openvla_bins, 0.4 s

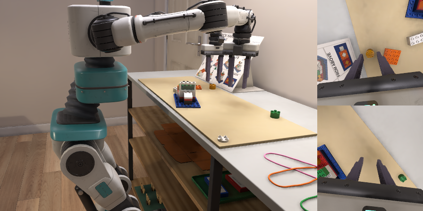R 318 -85 1162, -1 96 30, 85 17 -51, 45. L 269 -133 1419, -2 96 29, -97 5 -23, 46. Base. Camera 1204, 1 -96 -29

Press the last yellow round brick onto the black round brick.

128 128 128 128 128 128 90 128 140 132 128 126 128 27 128 128 128
